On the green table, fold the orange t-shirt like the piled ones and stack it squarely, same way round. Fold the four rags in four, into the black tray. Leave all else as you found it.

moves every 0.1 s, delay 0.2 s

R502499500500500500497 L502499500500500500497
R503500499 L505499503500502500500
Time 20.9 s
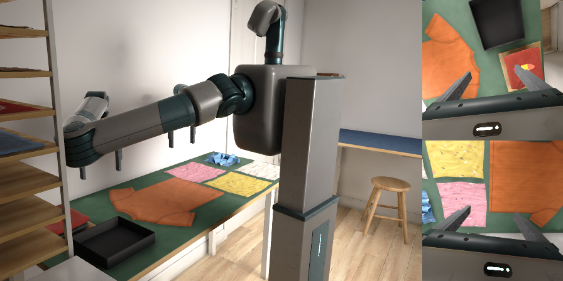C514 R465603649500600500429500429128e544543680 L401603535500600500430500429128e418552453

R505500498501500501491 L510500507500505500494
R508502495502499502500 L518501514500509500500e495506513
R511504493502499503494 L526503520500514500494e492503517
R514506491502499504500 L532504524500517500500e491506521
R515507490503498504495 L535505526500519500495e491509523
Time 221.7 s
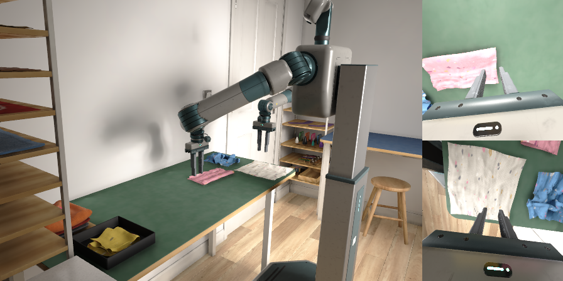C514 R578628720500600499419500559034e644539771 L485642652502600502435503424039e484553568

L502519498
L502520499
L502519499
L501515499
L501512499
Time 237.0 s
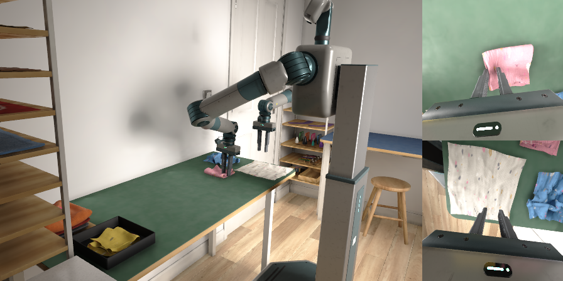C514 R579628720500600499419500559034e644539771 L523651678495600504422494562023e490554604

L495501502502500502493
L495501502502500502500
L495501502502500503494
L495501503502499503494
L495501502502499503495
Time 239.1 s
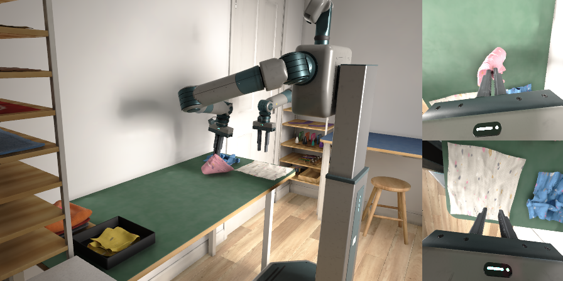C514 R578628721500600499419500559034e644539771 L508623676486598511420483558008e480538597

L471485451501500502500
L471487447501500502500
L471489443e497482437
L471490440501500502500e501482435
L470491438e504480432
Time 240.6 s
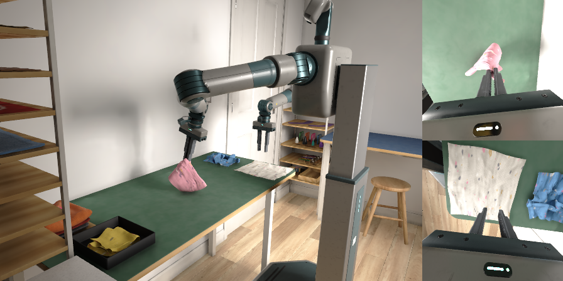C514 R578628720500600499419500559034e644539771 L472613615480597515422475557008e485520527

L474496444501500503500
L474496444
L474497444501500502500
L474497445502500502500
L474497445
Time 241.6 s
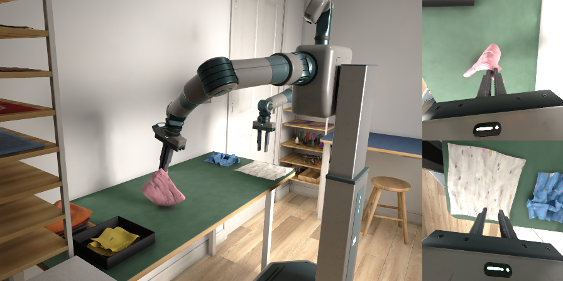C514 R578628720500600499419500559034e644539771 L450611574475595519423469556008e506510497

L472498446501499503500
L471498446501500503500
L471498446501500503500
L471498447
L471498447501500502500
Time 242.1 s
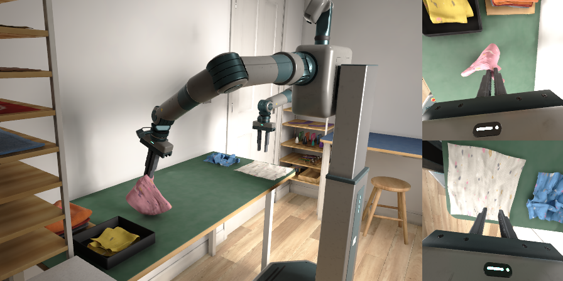C514 R578628720500600499419500559034e644539771 L439611553473594520424466555008e513507491

L470499447501500502500
L470499447501500503500
L469500447501500503500
L469500447
L469500448501500502500
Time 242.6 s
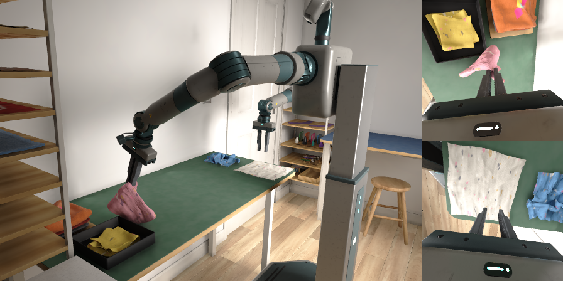C514 R578628720500600499419500559034e644539771 L427611533471593522425463555008e514506489

L469499448501500502500
L472499453501500503500
L475499458
L480499466
L484499475
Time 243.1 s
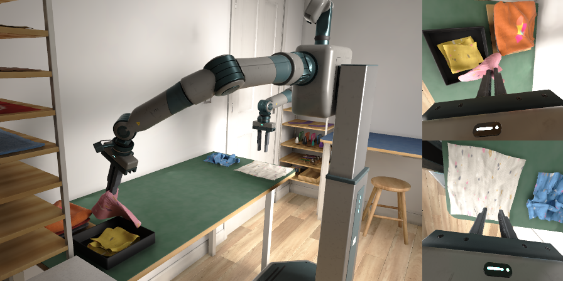C514 R578628720500600499419500559034e644539771 L414612514469592524426461554008e510508493

L491499484
hold
hold
hold
L501498500
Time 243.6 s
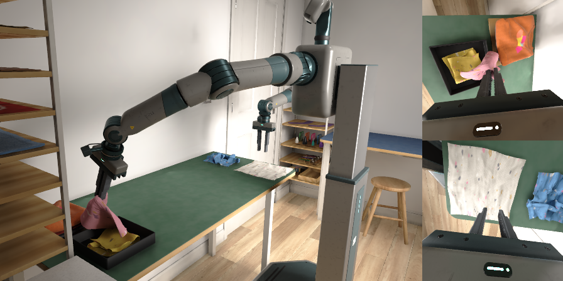C514 R578628720500600499419500559034e644539771 L409612506468592524426460554008e506511496

hold
hold
hold
hold
hold
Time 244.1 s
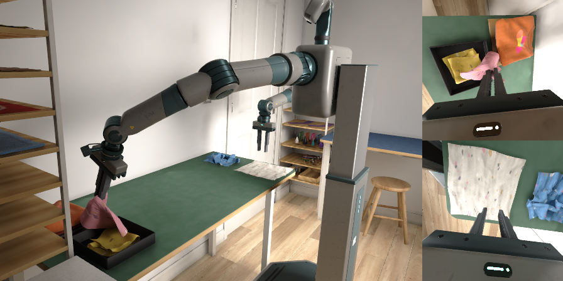C514 R578628720500600499419500559034e644539771 L408612506468592524426460554008e506512497

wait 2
L506496506
L511492512499500499500
L519488521498500497500
L525484528497500496500
L530484533497500495500
L531484535497500495500
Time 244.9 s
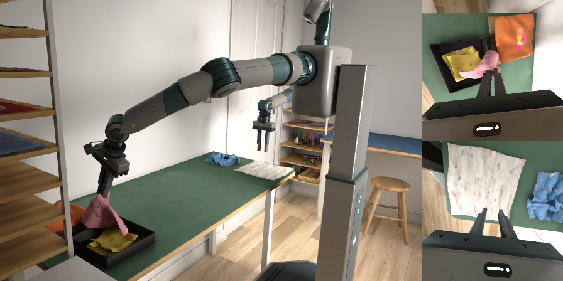C514 R578628720500600499419500559034e644539771 L411611509468592523426461554008e508510495

L533488535497500495500
L534492535497500495500
L536496534497500495500
L536498534497500495500
L537500534497501495500
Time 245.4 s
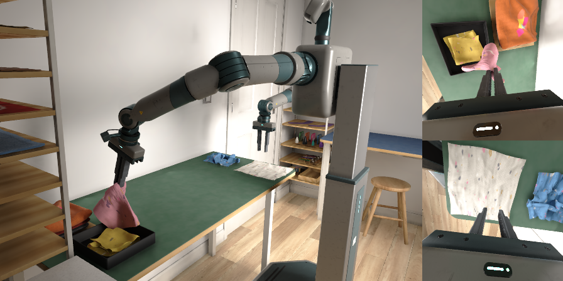C514 R578628720500600499419500559034e644539771 L422606521474595518423468556008e514505489

L538501534497501495500
L538502535497500495500
L539503535497500495500
L539504534497500495500
L539505534497500495500
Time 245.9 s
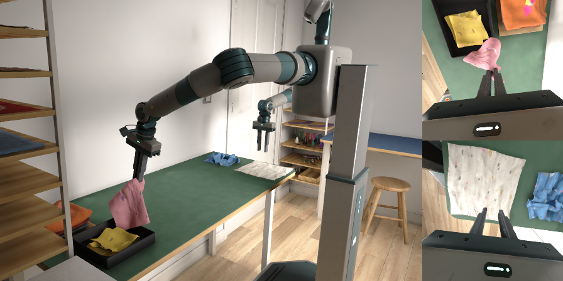C514 R578628720500600499419500559034e644539771 L436607534480597514422476557008e517503487

L538505534498500495500
L538506534498500495500
L537506533497500495500
L537507533497500495500
L536507533497500496500
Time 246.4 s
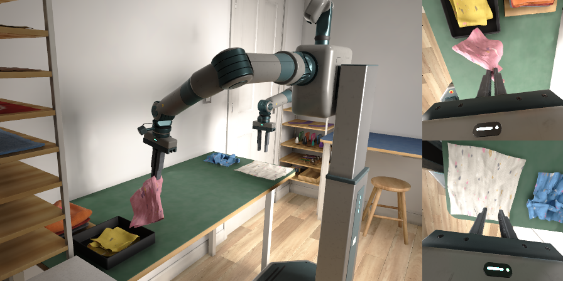C514 R578628720500600499419500559034e644539771 L451609546486598510420483558008e516503488

L536508533497500496500
L535510534497501496500
L533513534498501496500
L531516535498500496500
L530519536498500496500
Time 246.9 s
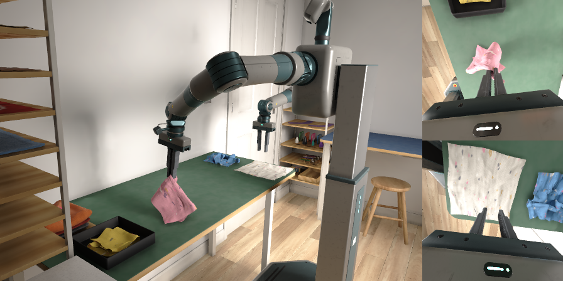C514 R578628720500600499419500559034e644539771 L464613559492599506419490558008e512506491

L529522537498500496500e473520526
L528524537498500497500e473522529
L525524538498500497500
L523523537497500497500
L521522536497500497500
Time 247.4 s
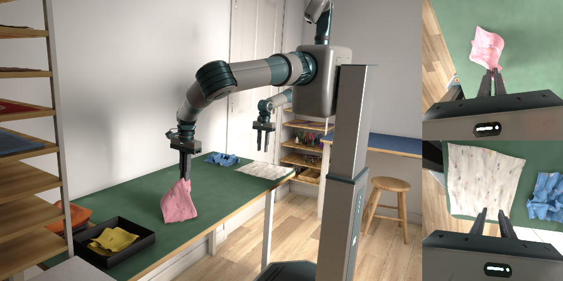C514 R578628720500600499419500559034e644539771 L476620572497600503419496559008e504513499

L519520536497500497500
L514518537497500496500
L509517539497500495500
L503516542497500495500
L498516545497500495500
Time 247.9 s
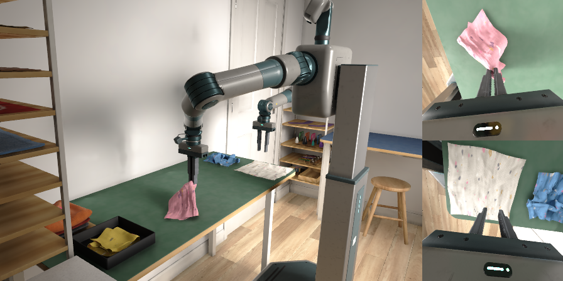C514 R578628720500600499419500559034e644539771 L483629586501600499419501559008e495522512

L495515547497500495500e475522554
L493514548497500495500
L493512548496500495500
L493511548496500496500
L495510548496500496500
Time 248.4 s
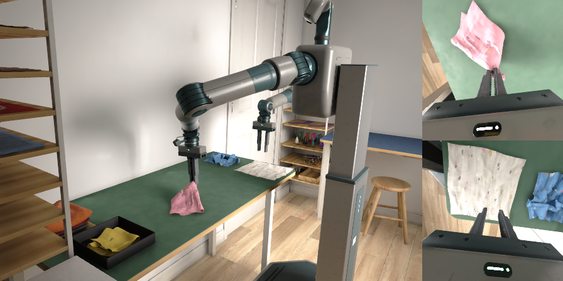C514 R578628720500600499419500559034e644539771 L483636603508600495419510559008e486531530

L496508548497500496500
L497507548497500495500
L497506547497500495500
L497506547497500495500
L496506547497500496500
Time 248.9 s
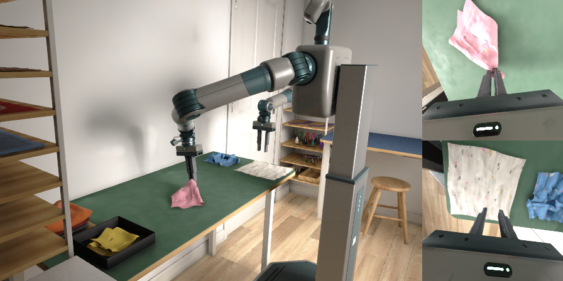C514 R578628720500600499419500559034e644539771 L481640621515598489420518558008e481538551

L495506547497501496500
L494507546497500496500
L492508545496500494500e504510565
L490509543495500494500
L490508540496500494500
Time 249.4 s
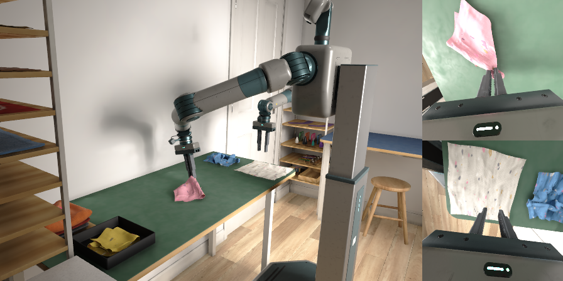C514 R578628720500600499419500559034e644539771 L480643639521597485422526557008e480544572

L490508535496500495500
L492506528497500496500
L494505520498500497500
L497503512
L498501506
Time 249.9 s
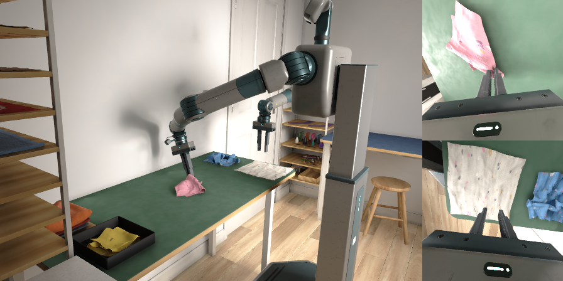C514 R578628720500600499419500559034e644539771 L476646654529593479424536555008e484547596

hold
L500499500
hold
hold
L499500500500500500510
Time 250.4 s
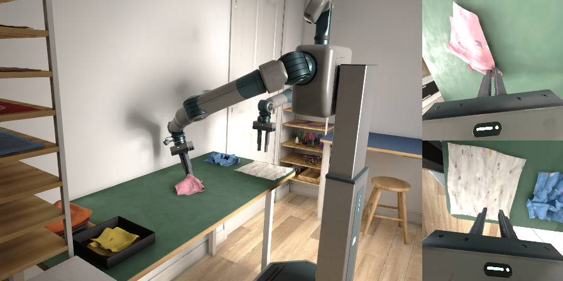C514 R578628720500600499419500559034e644539771 L475647658530593478425538554008e486549601

L498502501
L497503502
L497504502500500500510
L496503503
L496502502
L495496503
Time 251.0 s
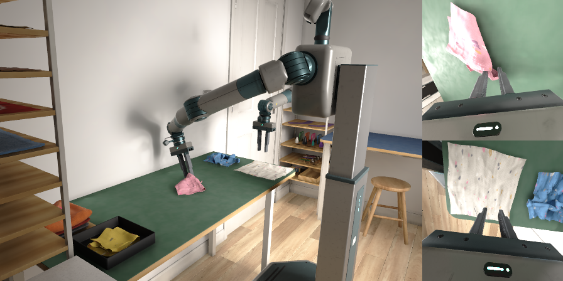C514 R578628720500600499419500559034e644539771 L474648658531593478425538554028e487549603

L494488504
L491476506501501502500
L489467507503503503500
L487462507505505505500
L488463506508507507500e484475480
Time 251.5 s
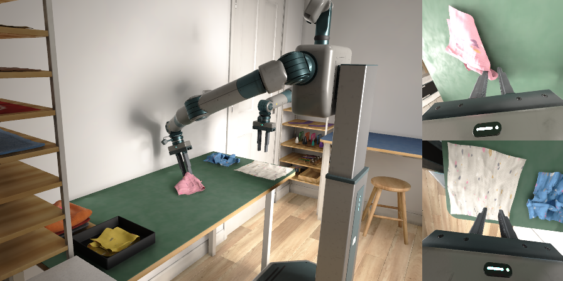C514 R578628720500600499419500559034e644539771 L472646660530593478425537555028e487548606

L491468503508509507500
L495475498507511506503
L498481492506512505500
L500485487505513504500
L501486482505513504500
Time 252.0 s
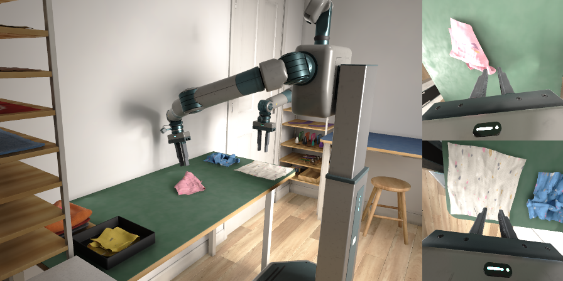C514 R578628720500600499419500559034e644539771 L468634663521596484428526564031e481539598

L503487477505513504500
L505488472505513504500
L507489468505513503500
L509491463505513503500
L511492458505513503500
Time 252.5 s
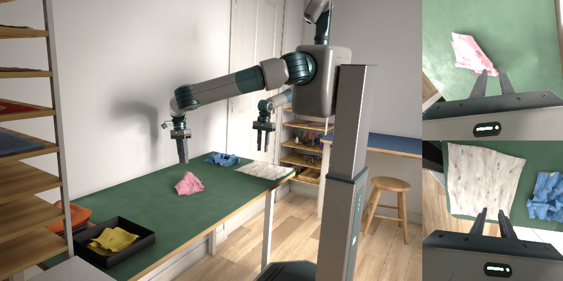C514 R578628720500600499419500559034e644539771 L467629656513598487439518577031e478535585

L514493452505513504500
L516493448505513504500
L520494442505513504500
L522495439505513503503e511487432
L522496439505512503500
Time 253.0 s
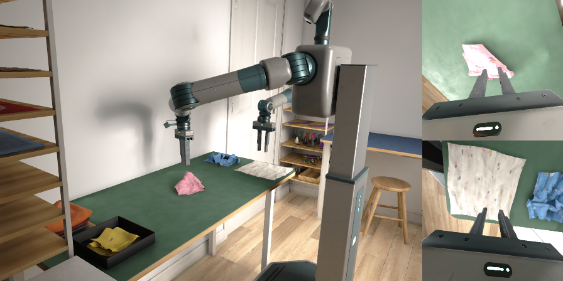C514 R578628720500600499419500559034e644539771 L471626640506600493453509588031e477532564

L521497443504511502500
L519498452503508502500
L516499462502507501500
L511499476
L506499487
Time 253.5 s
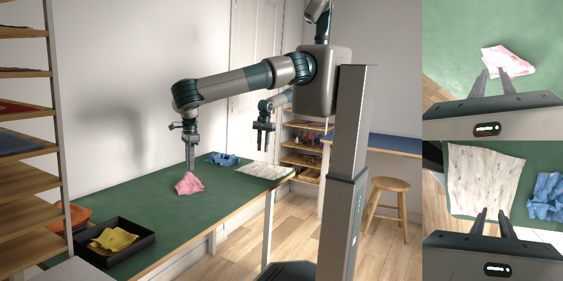C514 R578628720500600499419500559034e644539771 L478624618501600499467502594034e481527539

hold
L502499498500500500500
hold
hold
L501505502500498500500
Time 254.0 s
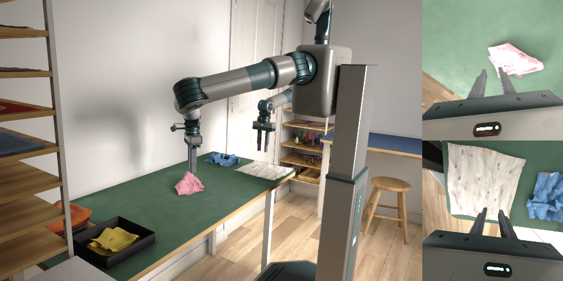C514 R578628720500600499419500559034e644539771 L480625612500600500470500595034e483526533

L501511505501495500500
L502521508501491501500
L502529510501488501503
L503535510501487501500
L503537508501487501500
L502538505501490501500
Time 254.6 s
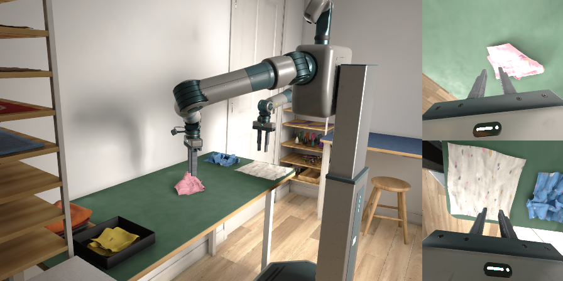C514 R578628720500600499419500559034e644539771 L480630614500600501463500593036e483529535

L502538502e501519513
L501536501e500515512
L501532500e500514512
L501525500e501513509
L501519500
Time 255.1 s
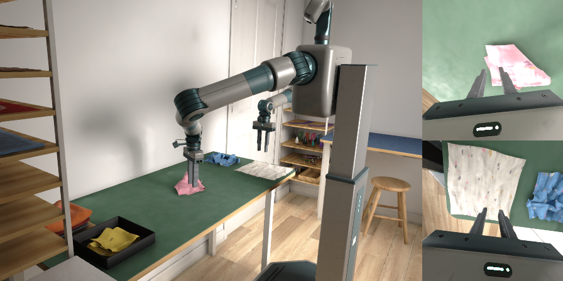C514 R578628720500600499419500559034e644539771 L481644616500600501452499588037e484537540

L501511499
hold
hold
hold
L500501501500500500494
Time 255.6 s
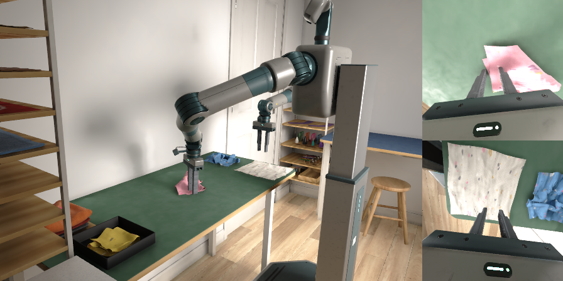C514 R578628720500600499419500559034e644539771 L481652616499600501452498588037e484541542

L499501502500500500489
L499501503
L499501503500500500494
L498501504
L498501504500500500495
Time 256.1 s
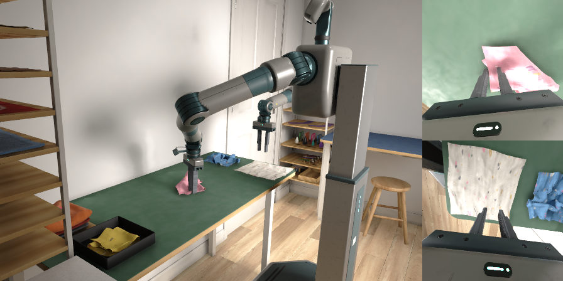C514 R578628720500600499419500559034e644539771 L481652616499600502452498588025e484541542

L498501504
L498501504500500500496
L498501504
L498501504500500500495
L498501505500500500495
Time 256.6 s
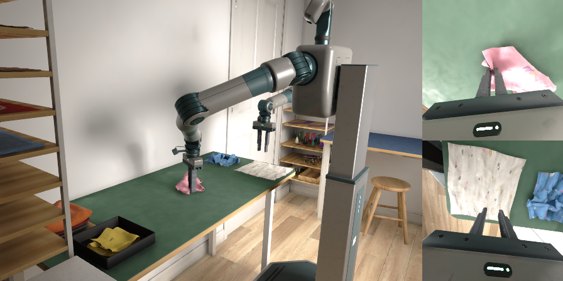C514 R578628720500600499419500559034e644539771 L480652618499600502452498588010e484541543

L498501505
hold
hold
hold
hold
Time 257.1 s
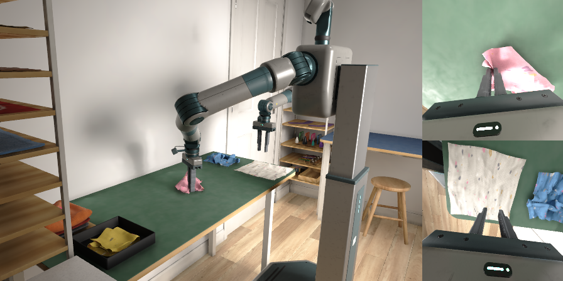C514 R578628720500600499419500559034e644539771 L479652619499600502452498588008e484541545

L499494501500498500500
L498486502500496500500
L495475502499494500500
L494466502499492499500
L492462501499490499500
L492462502499488499500
